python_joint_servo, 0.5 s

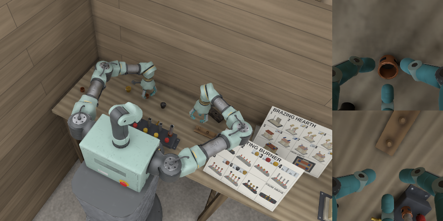R joints 95 41 -97 98 -119 104 25, 515 -221 991, -1 0 -100, -100 1 1, 36, tips 0 -26 146, 23 13 146, -23 13 147. L joints 86 22 -104 68 -113 88 79, 602 158 884, 0 0 -100, 51 86 0, 39, tips 0 28 146, 24 -13 146, -24 -14 147. Torso joints 403. Base. Camera -393 -288 2232, 56 17 -81, 41 -90 10
right.servo_j([1.658, 0.723, -1.694, 1.719, -2.081, 1.809, 0.433])
right.gripper.move(0.036)
right.move_thumb(0.000, -0.026, 0.146)
right.move_index(0.023, 0.013, 0.146)
right.move_middle(-0.023, 0.013, 0.147)
left.servo_j([1.508, 0.390, -1.820, 1.185, -1.972, 1.538, 1.376])
left.gripper.move(0.039)
left.move_thumb(0.000, 0.028, 0.146)
left.move_index(0.024, -0.013, 0.146)
left.move_middle(-0.024, -0.014, 0.147)
torso.move(0.403)
base.move(0.000, 0.000, 0.000)

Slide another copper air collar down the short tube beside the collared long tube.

right.move_index(0.022, 0.013, 0.146)
right.move_middle(-0.022, 0.013, 0.147)
left.servo_j([1.486, 0.389, -1.818, 1.177, -1.981, 1.518, 1.400])
left.gripper.move(0.011)
left.move_thumb(0.000, 0.019, 0.146)
left.move_index(0.017, -0.010, 0.146)
left.move_middle(-0.015, -0.009, 0.146)
